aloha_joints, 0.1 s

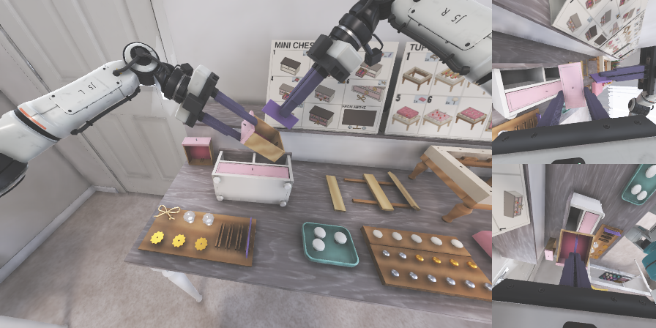R joints 103 30 -77 63 -61 92 -52, 562 -100 307, 1 56 -83, -100 -2 -2, 3. L joints 86 33 -70 78 -57 69 41, 541 1 265, 0 -82 -57, 0 -57 82, 49. Torso joints 293. Base. Head 0 42. Camera 154 0 489, 74 0 -67, 0 -100 0
[1.507, 0.580, -1.218, 1.364, -0.994, 1.196, 0.724, 0.39, 1.804, 0.530, -1.349, 1.091, -1.063, 1.598, -0.909, 0.02, 0.293, 0.000, 0.000, 0.000, 0.002, 0.734]

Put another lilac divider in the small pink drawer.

[1.506, 0.581, -1.217, 1.366, -0.993, 1.195, 0.723, 0.31, 1.767, 0.537, -1.355, 1.136, -1.073, 1.542, -0.869, 0.00, 0.293, 0.000, 0.000, 0.000, 0.001, 0.734]
